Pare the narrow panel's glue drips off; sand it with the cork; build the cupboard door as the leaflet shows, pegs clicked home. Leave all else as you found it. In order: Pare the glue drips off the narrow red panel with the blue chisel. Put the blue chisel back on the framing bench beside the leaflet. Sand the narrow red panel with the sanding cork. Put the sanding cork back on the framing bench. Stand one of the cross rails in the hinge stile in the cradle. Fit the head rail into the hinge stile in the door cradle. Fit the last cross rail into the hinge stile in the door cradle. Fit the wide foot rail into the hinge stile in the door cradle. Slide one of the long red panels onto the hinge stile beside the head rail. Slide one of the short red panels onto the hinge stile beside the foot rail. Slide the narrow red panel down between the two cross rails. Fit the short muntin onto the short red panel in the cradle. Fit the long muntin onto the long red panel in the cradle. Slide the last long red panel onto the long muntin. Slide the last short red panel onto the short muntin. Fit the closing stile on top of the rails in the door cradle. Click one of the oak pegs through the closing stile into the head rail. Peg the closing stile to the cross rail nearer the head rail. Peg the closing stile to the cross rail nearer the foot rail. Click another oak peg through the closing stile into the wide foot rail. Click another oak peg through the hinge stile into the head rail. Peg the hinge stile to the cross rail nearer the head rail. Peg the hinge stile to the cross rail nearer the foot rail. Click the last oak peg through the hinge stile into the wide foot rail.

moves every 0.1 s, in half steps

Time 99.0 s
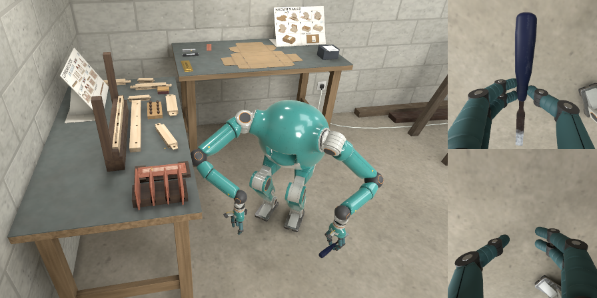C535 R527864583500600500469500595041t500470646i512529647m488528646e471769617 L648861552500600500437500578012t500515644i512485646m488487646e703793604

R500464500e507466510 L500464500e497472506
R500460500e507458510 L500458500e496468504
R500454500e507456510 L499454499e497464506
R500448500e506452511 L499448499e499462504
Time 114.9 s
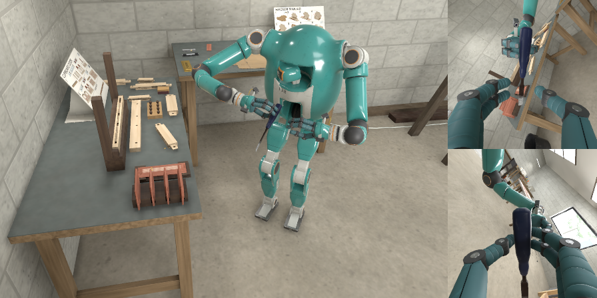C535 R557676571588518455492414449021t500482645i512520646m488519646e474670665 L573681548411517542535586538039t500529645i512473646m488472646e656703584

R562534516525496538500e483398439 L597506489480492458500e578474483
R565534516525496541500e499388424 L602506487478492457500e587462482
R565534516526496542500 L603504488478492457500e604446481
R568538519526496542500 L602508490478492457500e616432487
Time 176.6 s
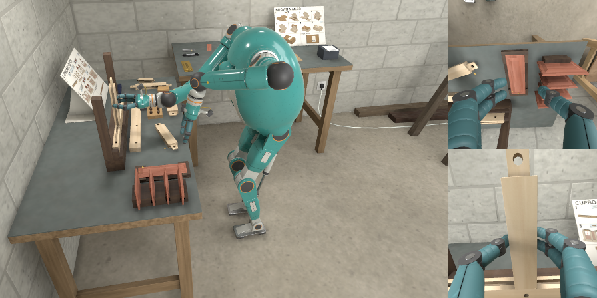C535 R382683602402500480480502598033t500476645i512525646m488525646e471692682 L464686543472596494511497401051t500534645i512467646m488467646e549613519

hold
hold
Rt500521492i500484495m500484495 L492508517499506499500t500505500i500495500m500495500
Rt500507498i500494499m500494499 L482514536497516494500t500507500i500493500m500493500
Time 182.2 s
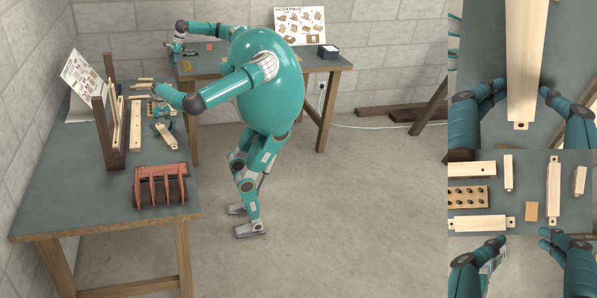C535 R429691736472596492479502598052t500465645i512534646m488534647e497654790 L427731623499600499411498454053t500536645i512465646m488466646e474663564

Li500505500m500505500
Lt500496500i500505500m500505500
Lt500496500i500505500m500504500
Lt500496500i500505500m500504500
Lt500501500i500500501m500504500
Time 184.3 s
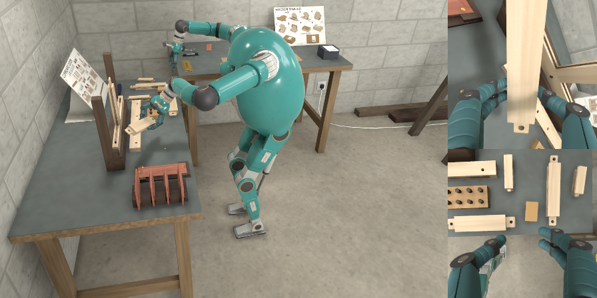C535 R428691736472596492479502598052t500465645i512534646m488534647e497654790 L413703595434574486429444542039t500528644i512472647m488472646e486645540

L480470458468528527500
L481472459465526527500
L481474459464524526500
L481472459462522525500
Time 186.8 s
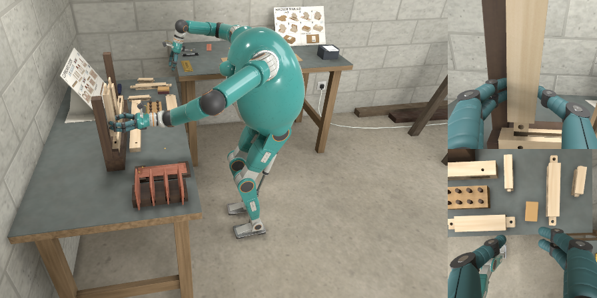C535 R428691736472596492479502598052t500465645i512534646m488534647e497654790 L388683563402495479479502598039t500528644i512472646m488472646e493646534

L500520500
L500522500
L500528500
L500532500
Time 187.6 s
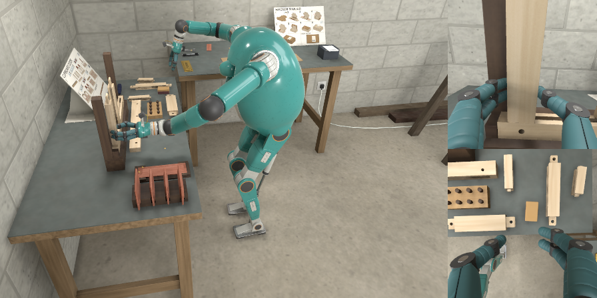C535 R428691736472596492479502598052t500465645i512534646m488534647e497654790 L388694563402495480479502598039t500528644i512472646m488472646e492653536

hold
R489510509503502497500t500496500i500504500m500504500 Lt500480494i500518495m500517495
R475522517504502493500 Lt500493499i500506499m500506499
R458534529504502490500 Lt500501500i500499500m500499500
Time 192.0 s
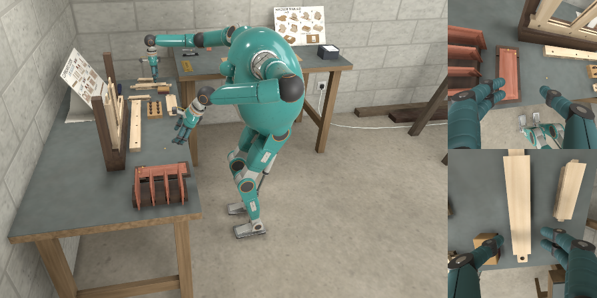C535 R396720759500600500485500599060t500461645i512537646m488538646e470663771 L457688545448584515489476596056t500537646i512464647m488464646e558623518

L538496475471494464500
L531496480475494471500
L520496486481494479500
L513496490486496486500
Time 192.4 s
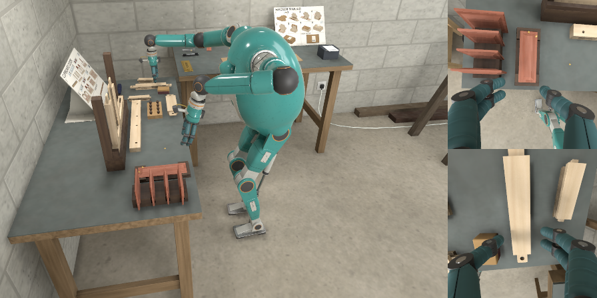C535 R396720760500600500485500599060t500461645i512537646m488538646e470663771 L464687541468595496481497598056t500537646i512464647m488464646e552616519

L508498494
hold
hold
hold
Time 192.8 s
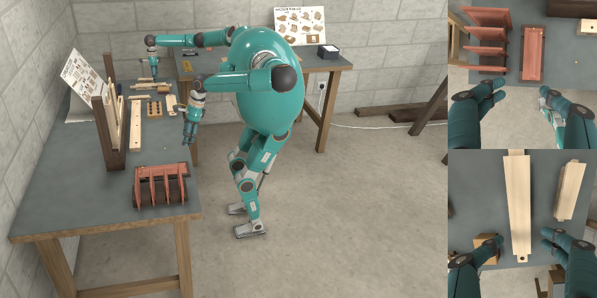C535 R396720759500600500485500599060t500461645i512537646m488538646e470663771 L466687540470595493480501598056t500537646i512464647m488464646e551615519

R497514497497500503500t500502500i500499500m500498500
R497528494496500504500t500506500i500496500m500496500
R499538496496500501500t500501500i500499500m500499500
R499538499
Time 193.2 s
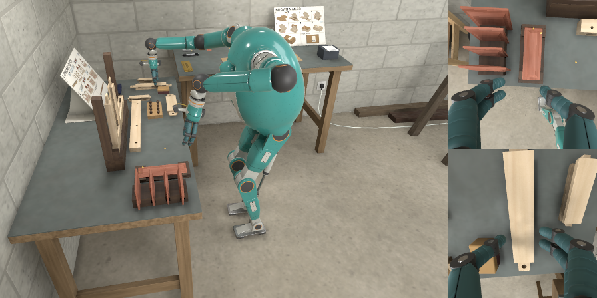C535 R395726759499600498485502599055t500464645i512536646m488536647e470666770 L465687540470595493480501598056t500537646i512464647m488464646e551615519

R499536499
R499528499i500501500
R501518499
hold
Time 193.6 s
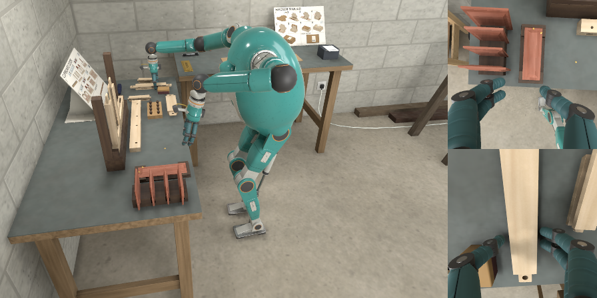C535 R395731758499600498485502599057t500462645i512536646m488536646e470669769 L465687540470595493480501598056t500537646i512464647m488464646e551615519

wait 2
Rt500504500i500496500m500496500
Rt500505500i500495500m500495500
Rm500495500
Rt500505500i500495500m500495500
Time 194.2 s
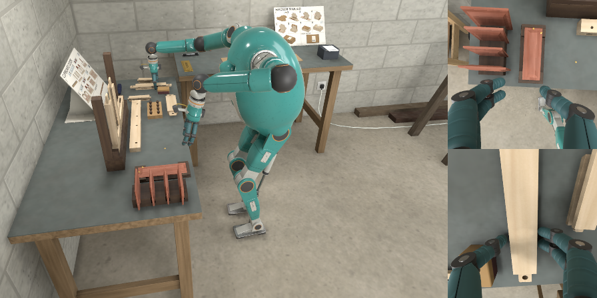C535 R395731758499600498485502599049t500466645i512533646m488532647e470669769 L465687540470595493480501598056t500537646i512464647m488464646e551615519

Rt500504500i500496500m500495500
Rt500504500i500495500m500495500
Rt500504500i500496500m500495500
Rt500504500i500496500m500495500
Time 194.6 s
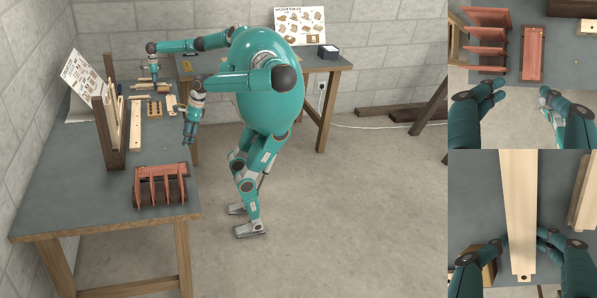C535 R395731758499600498485502599039t500471645i512528646m488527647e470669769 L465687540470595493480501598056t500537646i512464647m488464646e551615519

Rt500499500i500499500m500499500
Rt500510497i500493498m500492498
Rt500521493i500485496m500484495
Rt500529488i500479493m500478492
Rt500526489i500479493
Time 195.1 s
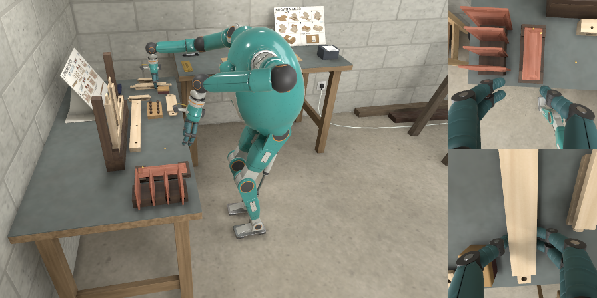C535 R395731758499600498485502599034t500475644i512526646m488525646e470669769 L465687540470595493480501598056t500537646i512464647m488464646e551615519

Rt500526489i500478493m500477492
Rt500526490
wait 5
R500496500
R499478499501500501500
R498458493503500503500
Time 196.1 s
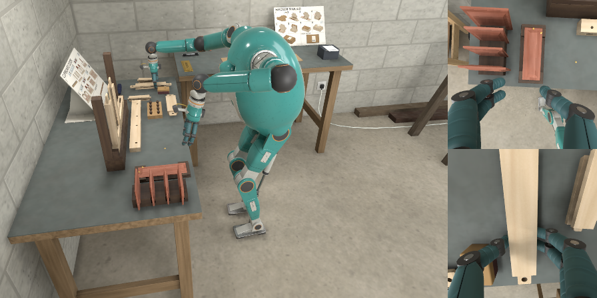C535 R395730758498600498485502599033t500475644i512525646m488525646e470668769 L465687540470595493480501598056t500537646i512464647m488464646e551615519

R499444469500500511500
R498440442496500524500
R496444421495498537500
R497452408494498541500
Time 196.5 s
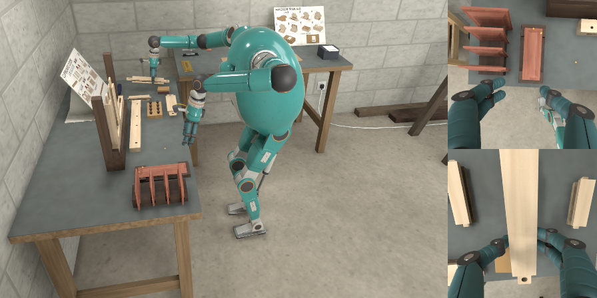C535 R394717747481598497484500599033t500475644i512525646m488525646e475666774 L465687540470595493480501598056t500537646i512464647m488464646e551615519

R498456401491498544500
R497458400489496545500e523518508
R494460400489496545500e514524500
R496462398491498547500e508534489
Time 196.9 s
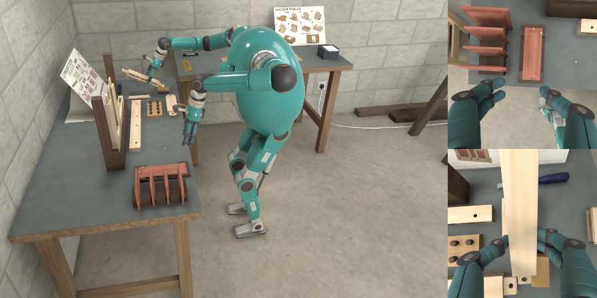C535 R393706725449586490483501599033t500475644i512525646m488525646e480671776 L465687540470595493480501598056t500537646i512464647m488464646e551615519

R497464400492498545500
R494462397491498547500
R494466397491498547500
R494468397491498547500
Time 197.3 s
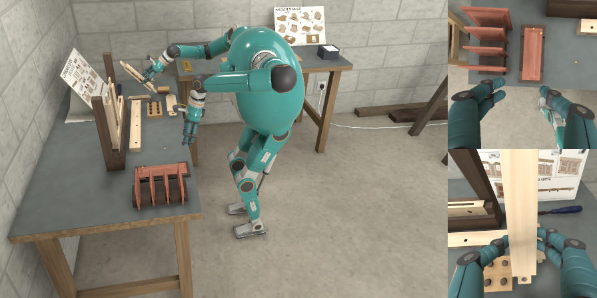C535 R391698702423562485482501598033t500475644i512525646m488525646e480682768 L465687540470595493480501598056t500537646i512464647m488464646e551615519

R494468397492498548500e498564436
R495470395491498550500e500564428
R494470394491498550500e506566419
R494474397492498548500e508562411
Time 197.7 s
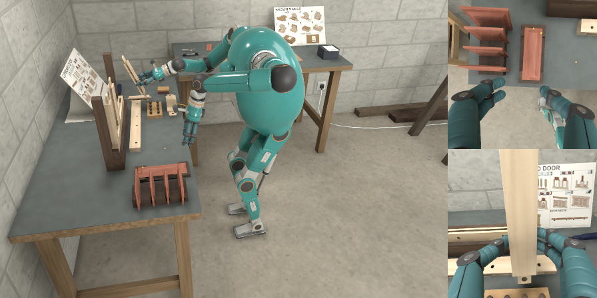C535 R390691679406530481481501598033t500475644i512525646m488525646e479697752 L465687540471595493480501598056t500537646i512464647m488464646e551615519

R494474397492498545500e506550408
R494476397494498538500e511548399
R494474394496500527500e507538387
R494476394499500516500
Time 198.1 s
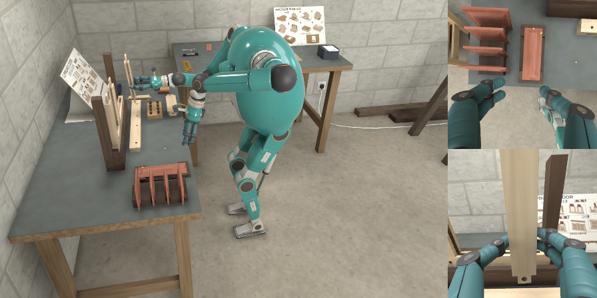C535 R388685656402503481481500598033t500475644i512525646m488525646e481707729 L465687540471595493480501598056t500537646i512464647m488464646e551615519

R493476395
R491480397500500503500e472486406
R480482406e468476416
R466488420e469470426
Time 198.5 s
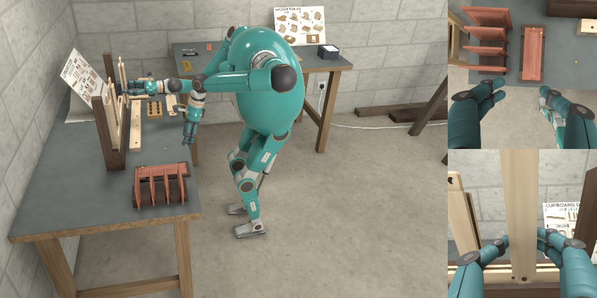C535 R385680634402500481481499598033t500475644i512525646m488525646e475704708 L465687540471595493480501598056t500537646i512464647m488464646e551615519

R460496450e474472452
R461502479e478478476
R475502498
hold
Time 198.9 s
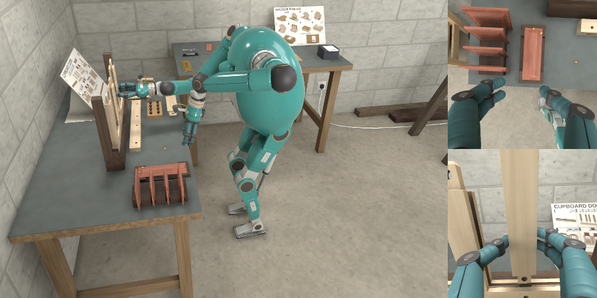C535 R377680626402500480480500598033t500475644i512525646m488525646e470700700 L465687540470595493480501598056t500537646i512464647m488464646e551615519

R499500501
hold
hold
R499502501499504501500
R494506503497506503500
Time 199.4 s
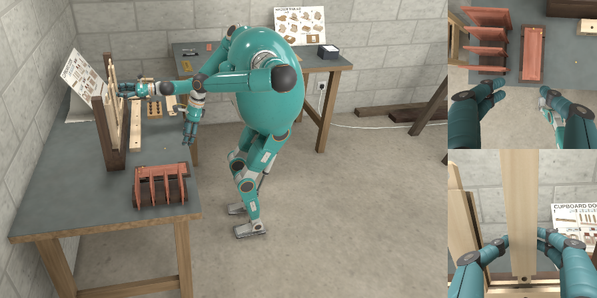C535 R377680627402500481481500598033t500475644i512525646m488525646e471700700 L465687540470595493480501598056t500537646i512464647m488464646e551615519

R496512501497506500500
R499518501
R500522500500500500500
R501522499e514510494
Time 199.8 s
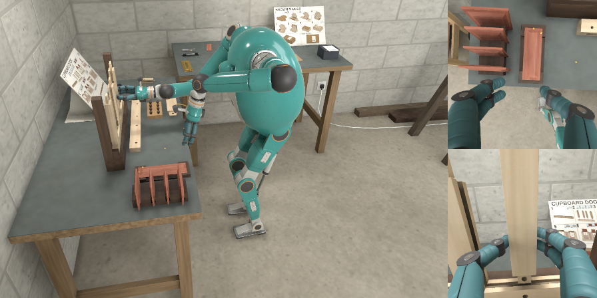C535 R376684627401499484484501599033t500475644i512525646m488525646e472700699 L465687540470595493480501598056t500537646i512464647m488464646e551615519

R501526499e522514488
R500532500e520512491
R501532499e514510494
R500528500e515510493
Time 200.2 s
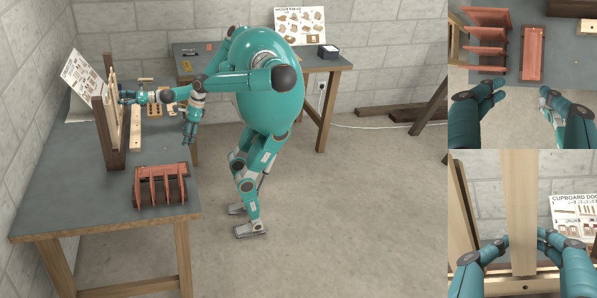C535 R376690627401499484484501599033t500475644i512525646m488525646e476703697 L465687540470595493480501598056t500537646i512464647m488464646e551615519

R500518500t500525490i500477492
hold
hold
Rt500519494i500483495m500483495
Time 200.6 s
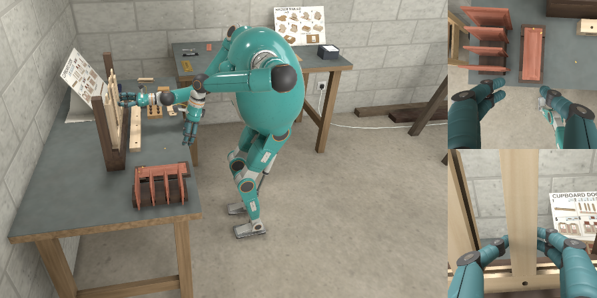C535 R376692627401499484484501599033t500475644i512525646m488525646e477704696 L465687540470595493480501598056t500537646i512464647m488464646e551615519

Rt500507499i500494499m500494499
Rt500499500i500501500m500501500
Rt500498500i500502500m500502500
Rt500497500i500503500m500503500
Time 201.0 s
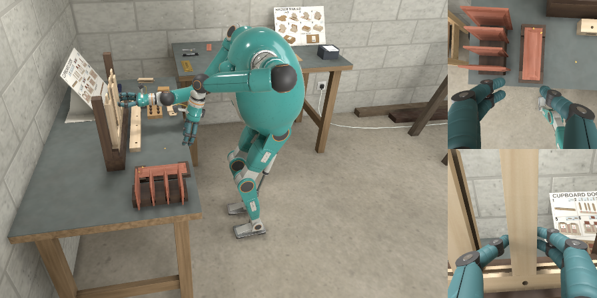C535 R376693627401499484484501599038t500472645i512528646m488528647e477704696 L466687540471595493480501598056t500537646i512464647m488464646e551615519

Rt500497500i500503500m500503500
Rt500488500i500512500m500513500
Rt500484501i500516500m500516500
Rt500486501i500513500
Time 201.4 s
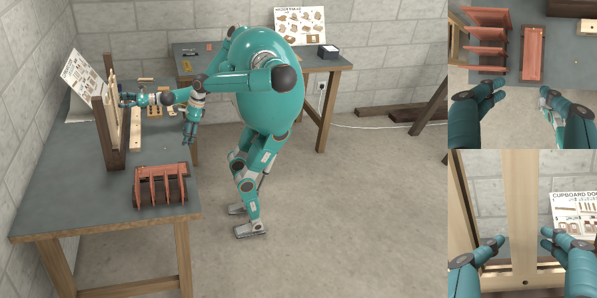C535 R376693627401499484484501599064t500459645i512540647m488540647e477704696 L465687540470595493480501598056t500537646i512464647m488464646e551615519

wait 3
Rt500499500
hold
R503500500
R520500503
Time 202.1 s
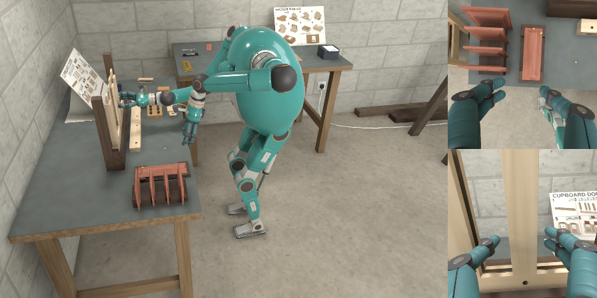C535 R377693627401499484484501599073t500454646i512544647m488545647e477704696 L465687540470595493480501598056t500537646i512464647m488464646e551615519

R541502506503500500500
R554504513510500498500
R555506517523500497500
R541508521538498495500e509512534
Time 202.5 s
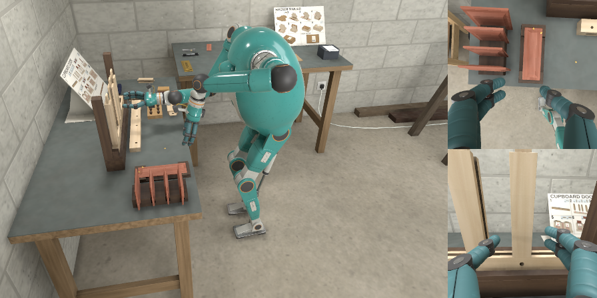C535 R387693629401502484484492598073t500454646i512544647m488545647e484709700 L466687540470595493480501598056t500537646i512464647m488464646e551615519

R523508525548498494500e492502537
R516510527552498492500e485496536
R516510527552496492500e482494536
R516508527552494492500e479490536
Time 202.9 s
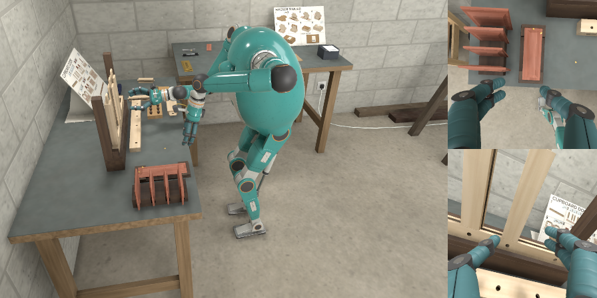C535 R392695635402513484480457588073t500454646i512544647m488545647e481709709 L465687540470595493480501598056t500537646i512464647m488464646e551615519

R516510527552492489500e478488534
R515508525551490491500e475486534
R516510527551490491500e475484534
R515508528551488491500e474480536
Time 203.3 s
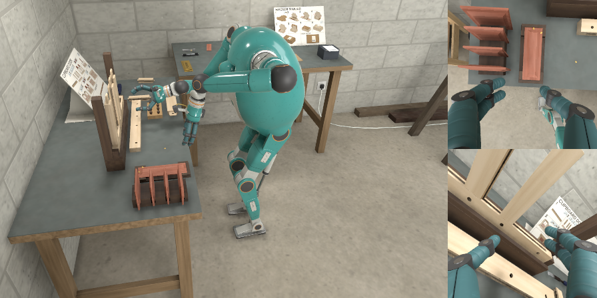C535 R395697640404524484472432567073t500454646i512544647m488545647e476706717 L465687540471595493480501598056t500537646i512464647m488464646e551615519

R516508527551486491500e472476534
R516510527551484491500
R515508528549482489500
R515508528549482489500
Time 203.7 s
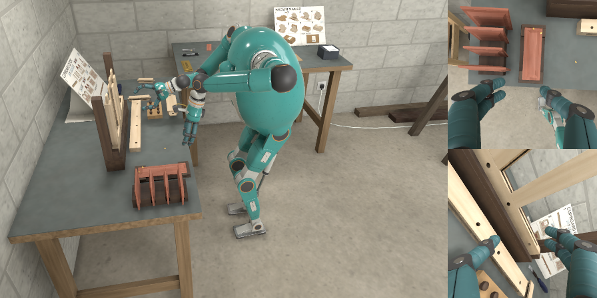C535 R400700646409538485459413528073t500454646i512545647m488545647e471701724 L465687540470595493480501598056t500537646i512464647m488464646e551615519

R515508525548480491500
R516508527547478489500e471464533
R516508527547478489500e468460533
R515508528547476489500
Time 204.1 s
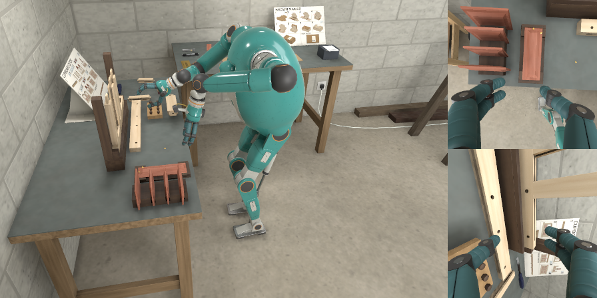C535 R403702652414549486452413488073t500454646i512545647m488545647e465693732 L465687540470595493480501598056t500537646i512464647m488464646e551615519

R513508527545474488500
R515508525544472489500
R516508527544472489500
R515508528542470488500
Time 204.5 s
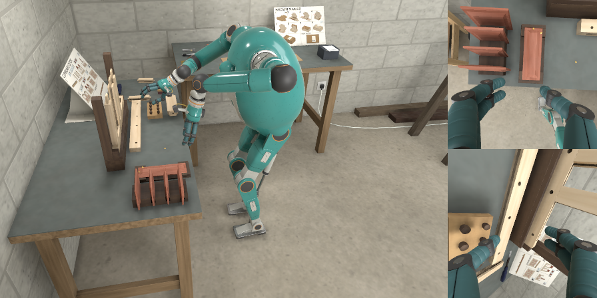C535 R407704658421560487453428450073t500454646i512545647m488545647e460685738 L465687540470595493480501598056t500537646i512464647m488464646e551615519

R515508528541470487500
R515510528541468487500
R515510525539466488500e483454526
R515508525537464488500
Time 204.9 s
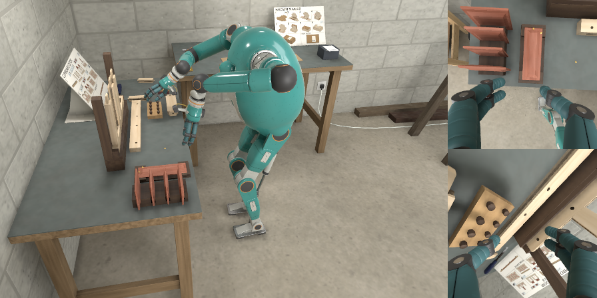C535 R411706664430570488465452420073t500454646i512545647m488545647e457676744 L465687540470595493480501598056t500537646i512464647m488464646e551615519

R516508527537464488500
R516508527535464487500
R515508525535462487500
R513510527534460485500
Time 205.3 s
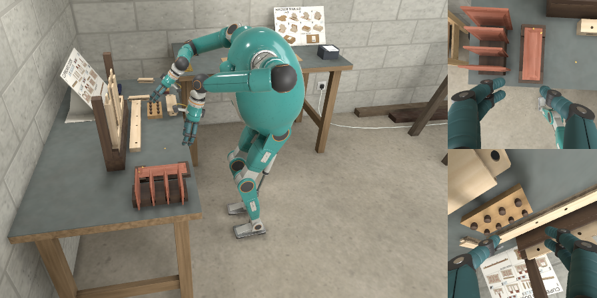C535 R415709669439579490488478403073t500454646i512545647m488545647e455667750 L465687540470595493480501598056t500537646i512464647m488464646e551615519

R515508528532460487500
R516508527529460487500
R515508525528458485500
R515510525528458485500
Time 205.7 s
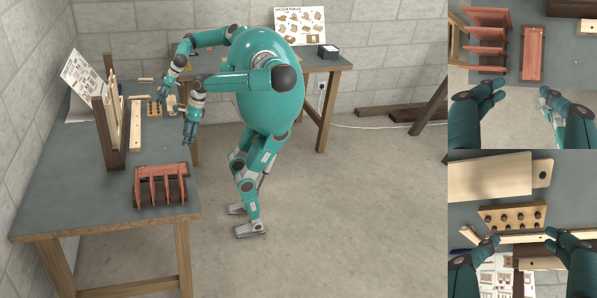C535 R419711675450586491519501402073t500454646i512545647m488545647e455659755 L465687540470595493480501598056t500537646i512464647m488464646e551615519

R515510525527456487500
R516510527525456485500
R516508527524454484500
R516508527521454484500
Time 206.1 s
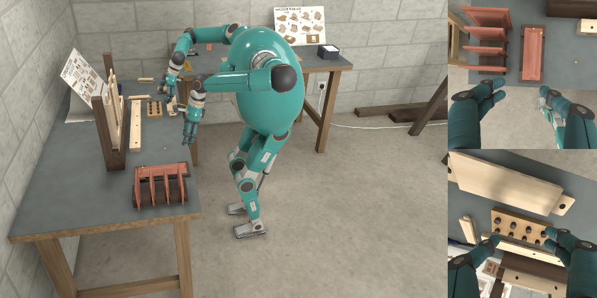C535 R422713680460591493548515413073t500454646i512545647m488545647e456653759 L465687540470595493480501598056t500537646i512464647m488464646e551615519

R515510525521454484500
R515510525521452484500
R516510527518452484500
R516508527515452484500
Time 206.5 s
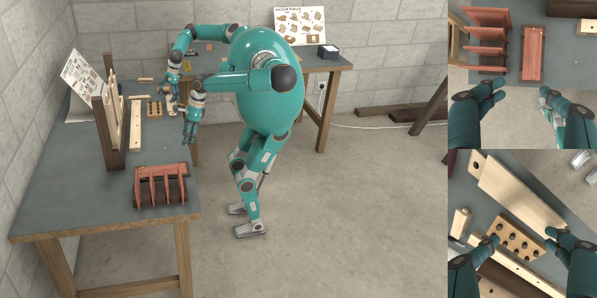C535 R426715686474596496580519443073t500454646i512545647m488545647e457648762 L465687540470595493480501598056t500537646i512464647m488464646e551615519

R516510527514452483500
R515510525512450484500
R516510524511450483500
R517510525510452481500
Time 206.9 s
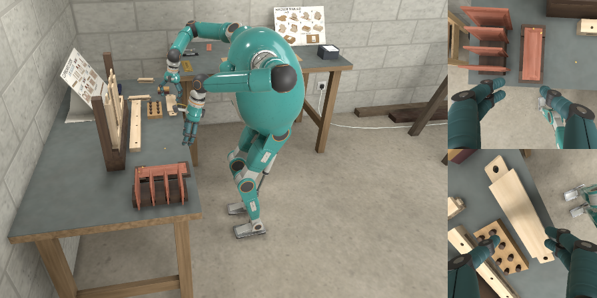C535 R430718692486599497597513479073t500454646i512545647m488545647e459645764 L465687540470595493480501598056t500537646i512464647m488464646e551615519

R515508525508452483500
R513508521505456486500e504486507
R513508518504464487500
R509504514503474491500
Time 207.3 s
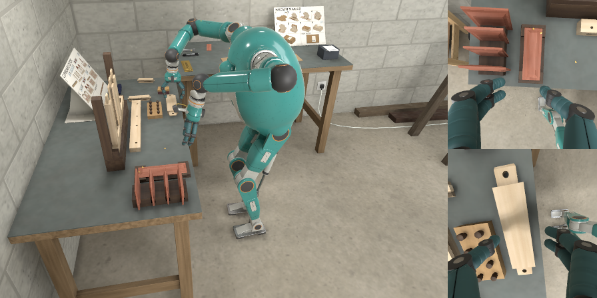C535 R433719697497600499599503512073t500454646i512545647m488545647e460643766 L465687540470595493480501598056t500537646i512464647m488464646e551615519

R506504508503484494500
R501502504501492496500
hold
hold
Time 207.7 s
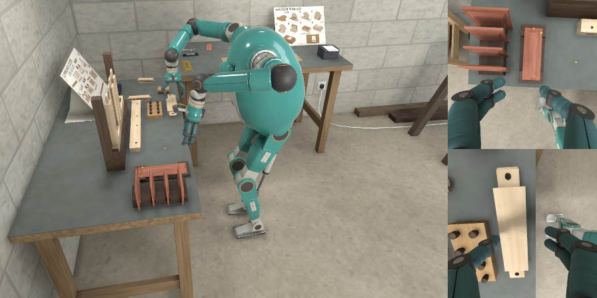C535 R434720698500600500598500520073t500454646i512545647m488545647e460642766 L465687540470595493480501598056t500537646i512464647m488464646e551615519

hold
R494506489496500501500
R488514480
R491526486497500500500
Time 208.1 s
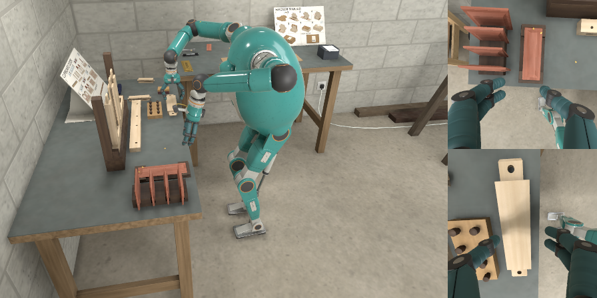C535 R432722695500600498598501520073t500454646i512545647m488545647e459644765 L465687540470595493480501598056t500537646i512464647m488464646e551615519

R497534494
R496530499
R491520497
R491514497
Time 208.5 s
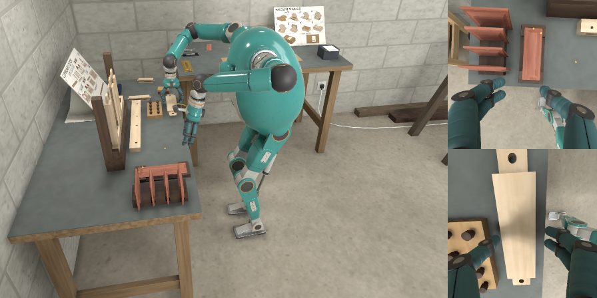C535 R431728695500600497598501520073t500454646i512545647m488545647e458648763 L465687540470595493480501598056t500537646i512464647m488464646e551615519

R496514499
hold
hold
hold
R501500501t500502500i500498500m500498500
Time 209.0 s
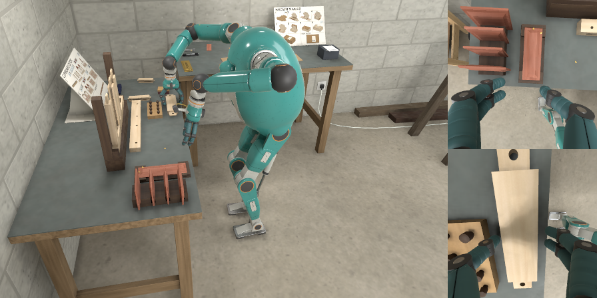C535 R431729695500600497598501520073t500454646i512545647m488545647e458649763 L465687540470595493480501598056t500537646i512464647m488464646e551615519

R504500501t500508499i500494500m500494500
R507500501t500502500i500498500m500498500
R507500501t500508500i500493500m500493500
R507500501t500499500i500501500m500501500
